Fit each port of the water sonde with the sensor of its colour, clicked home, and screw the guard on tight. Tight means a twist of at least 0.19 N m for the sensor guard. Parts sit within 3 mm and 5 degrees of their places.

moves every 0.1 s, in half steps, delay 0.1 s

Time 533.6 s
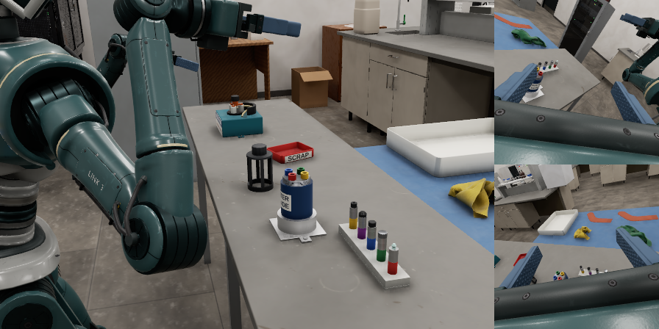C520 R511522452579520558559503419110e474576386 L459548542573514433437475426110e369592601

hold
R500506500 L500506500
R500520500e500520500 L500520500e498518499
R500536500e500536500 L500536500e500536500
R500544500e501542498 L500544500e502544501
R500538500e501536498 L500538500e504540501
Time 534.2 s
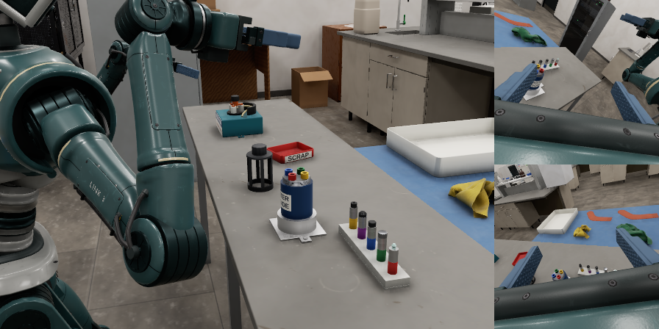C520 R511527452579520558559503419110e474581386 L459554542573514433437474426110e369596600

R500526500e501524498 L500526500e504528501
hold
hold
hold
hold
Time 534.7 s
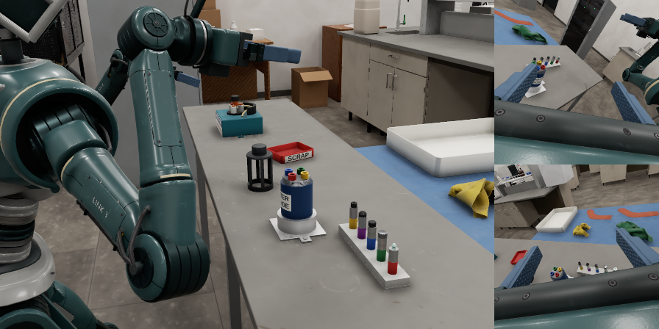C520 R511531452579520558559503419110e475586386 L459558542573514433437475426110e370602601

hold
B501500498
B503500489
L500500500 B507500474
B512500458
B516500445
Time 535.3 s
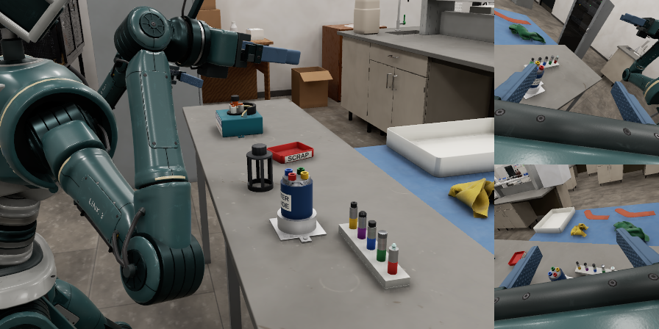C520 R511531450580520556557503418110e472586384 L461558541572514432436475428110e374602602

B519500435
B520500429
B521500426
B521499427
B520499432
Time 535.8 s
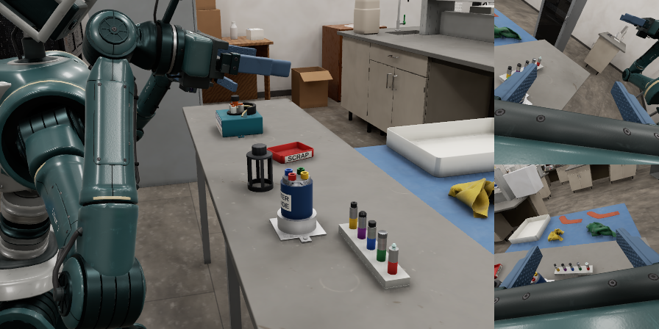C520 R509532428590520537538503407110e455586371 L480558527555514418422475444110e411602606

B517500440
B513500451
B510500464
B506500480
hold
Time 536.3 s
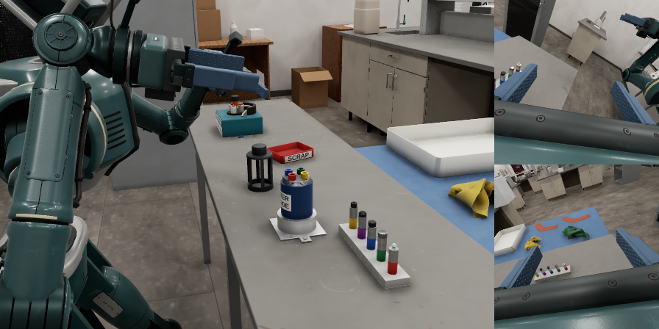C520 R502532405597520516515503401110e439586363 L496558509534514407411475463110e443602602

hold
hold
hold
hold
L512508501503502500460
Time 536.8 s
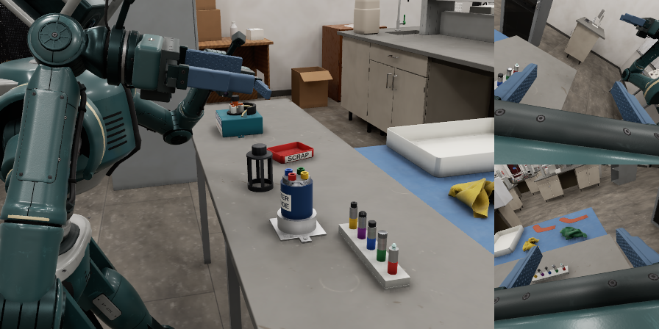C520 R501532404597520515514503401110e438586362 L497558508533514407410475464110e445602601

L529518502507506498460
L555532504511510496460
L574544508515512496460
L586550509516514495460
L590554507519514494460
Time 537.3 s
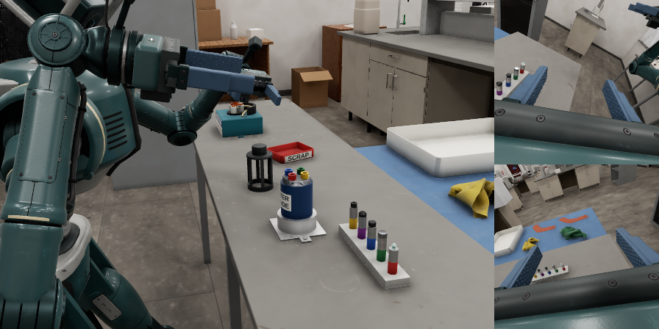C520 R501532404597520515514503401110e438586362 L505563508529519406408478467082e449602598

L592556507520514493462
L591556508520514493500
L589560512520516493500
L584566511520516493500
L576576509519514494500
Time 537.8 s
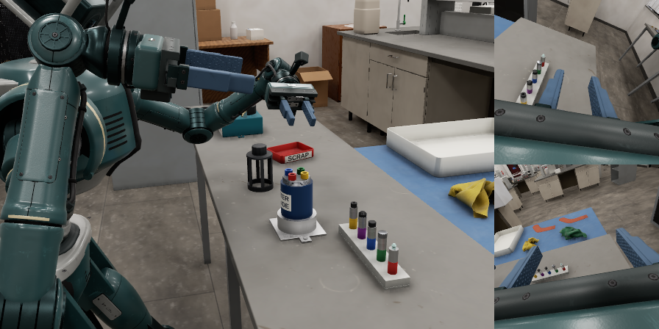C520 R501532404597520515514503401110e438586362 L530579511516535408403489479033e463597588

L570584507519514494500
L566588509520514493500
L564590508520514493500
L555586506518510493500
L543578502514508495500
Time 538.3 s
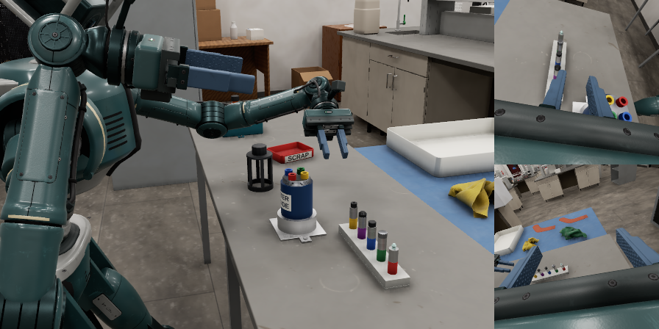C520 R501532404597520515514503401110e438586362 L549600513505550414400497492031e475590576

L527558500510504497500
L512536497506502499500
L504516498
hold
hold
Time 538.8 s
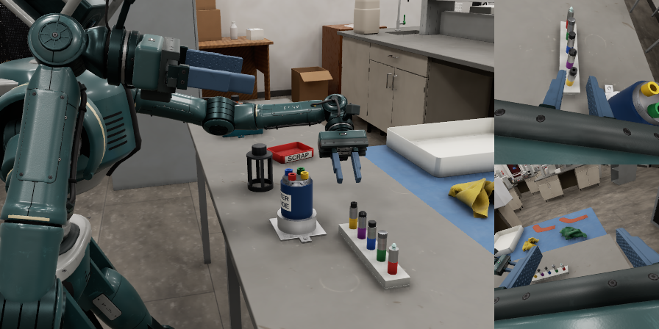C520 R501532404597520515514503401110e438586362 L555613513502556417400500497031e479586567

hold
hold
L503512492
L505526484
L503542472
L504552468
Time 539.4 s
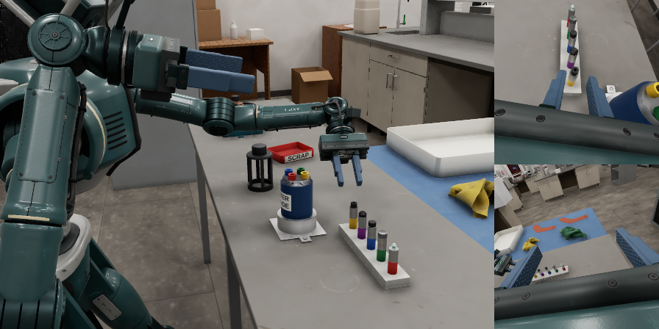C520 R501532404597520515514503401110e438586362 L555616511502556417400500497031e480586566

L502552467
L503546470
L501534478
L501520488
L499508494
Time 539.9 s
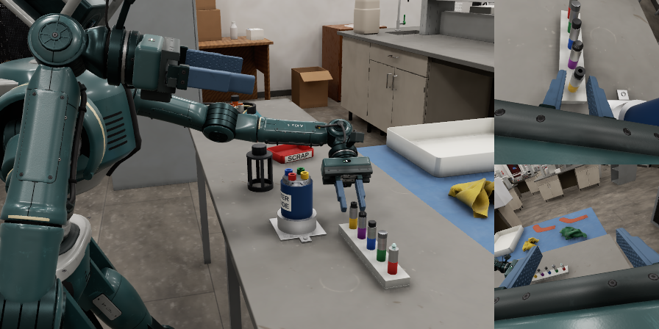C520 R501532404597520515514503401110e438586362 L556628503502556417400500497031e481588557

hold
hold
hold
L500500500500500500469
hold
hold
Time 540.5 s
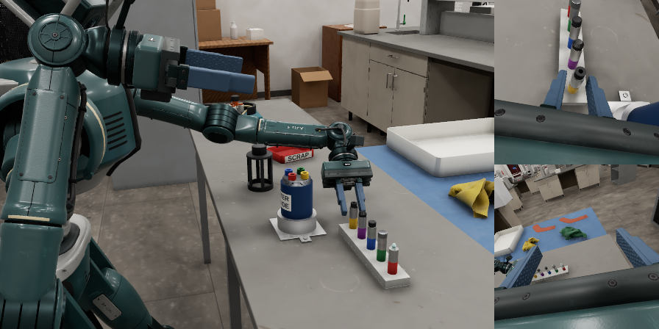C520 R501532404597520515514503401110e438586362 L556629503502556417400500497030e481588557

hold
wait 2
L500496500
L500488500
L502474501
L502458501
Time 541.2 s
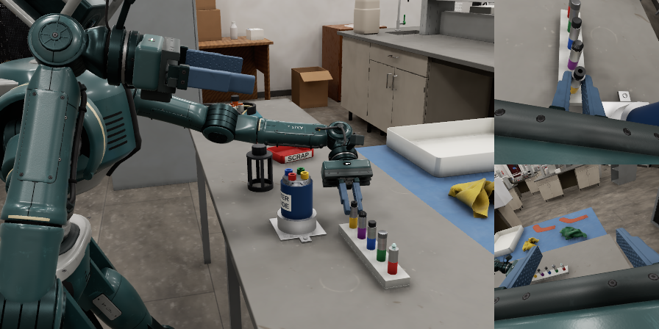C520 R501532404597520515514503401110e438586362 L556628503502556417400500497016e481588557

L500446503498494499500
L500440507498486499500
L499438514500478500500
L501434518500470500500e476520555
L500432523500466500500e472518554
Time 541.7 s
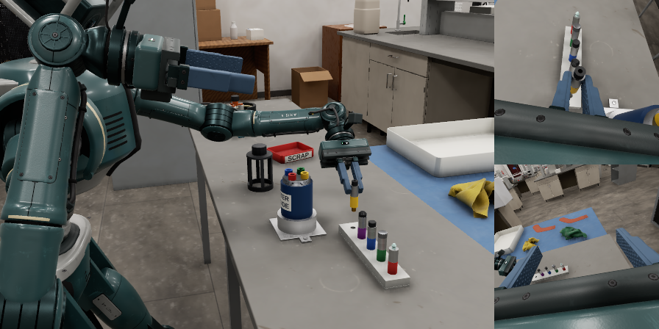C520 R501532404597520515514503401110e438586362 L556616504508556418400500490016e478590567

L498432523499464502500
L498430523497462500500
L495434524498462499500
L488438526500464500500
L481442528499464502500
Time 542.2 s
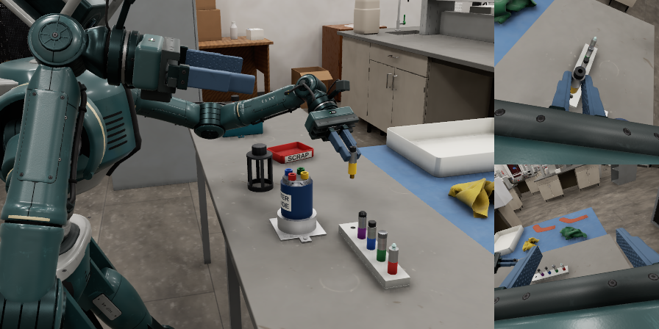C520 R501532404597520515514503401110e438586362 L556597511537556426410501456016e471592581

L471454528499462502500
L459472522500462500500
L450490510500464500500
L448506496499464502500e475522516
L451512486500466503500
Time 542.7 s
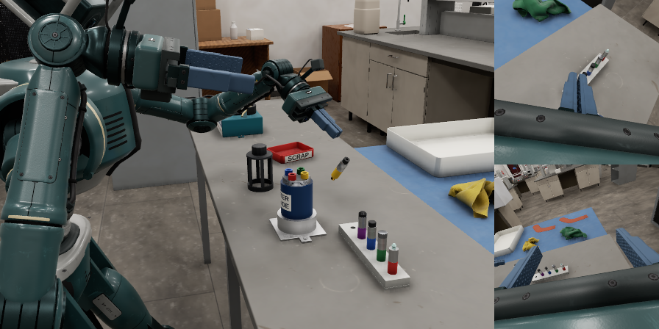C520 R501532404597520515514503401110e438586362 L547587516560556442430501429000e464591592

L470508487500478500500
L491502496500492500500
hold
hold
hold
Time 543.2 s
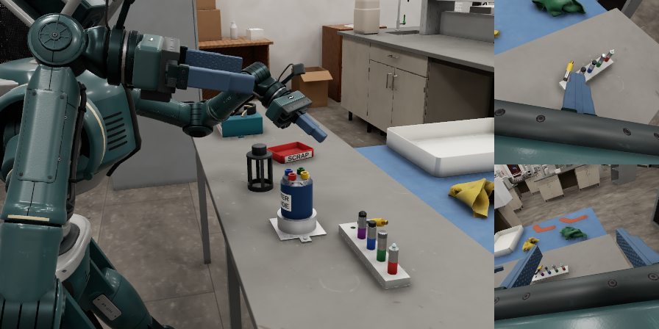C520 R501532404597520515514503401110e438586362 L540588515568556452442500418000e462595592

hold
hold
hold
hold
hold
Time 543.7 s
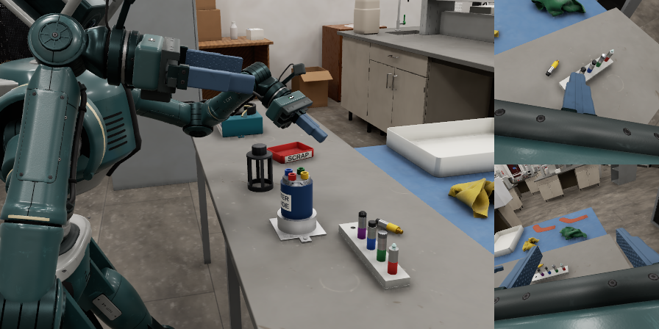C520 R501532404597520515514503401110e438586362 L540588515568556452442500418000e462594592

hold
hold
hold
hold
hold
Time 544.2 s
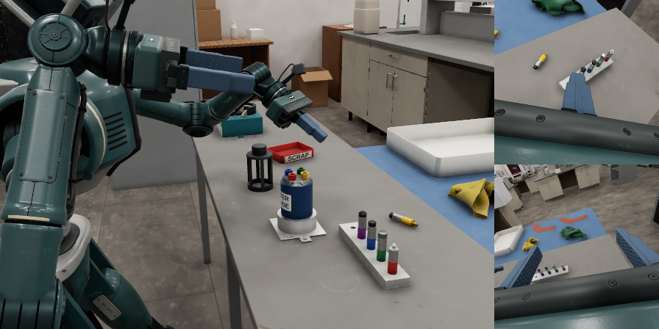C520 R501532404597520515514503401110e438586362 L540588515568556452442500418000e462594592

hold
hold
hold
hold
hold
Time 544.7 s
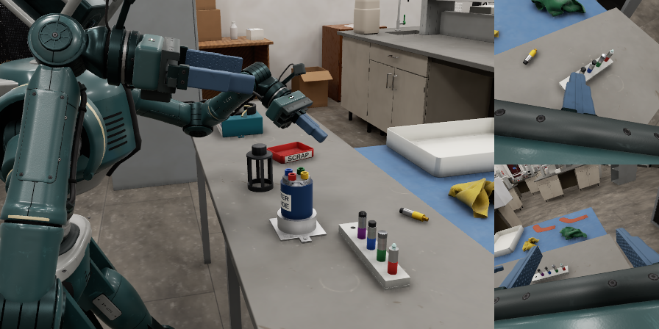C520 R501532404597520515514503401110e438586362 L540588515568556452442500418000e462594592

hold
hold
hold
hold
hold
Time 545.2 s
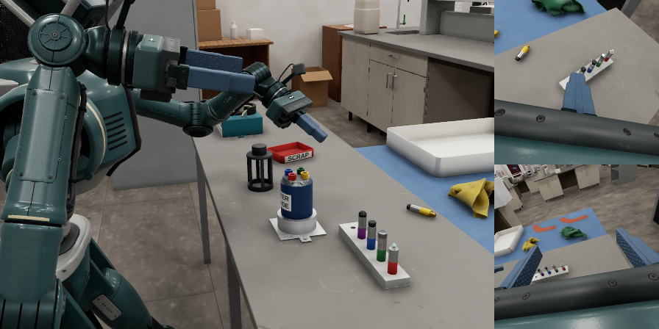C520 R501532404597520515514503401110e438586362 L540588515568556452442500418000e462594592

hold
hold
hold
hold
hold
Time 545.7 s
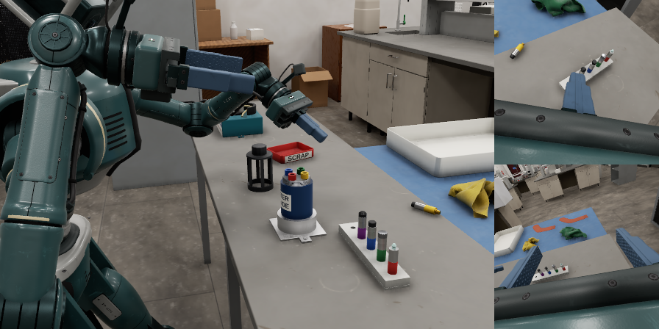C520 R501532404597520515514503401110e438586362 L540588515568556452442500418000e462594592

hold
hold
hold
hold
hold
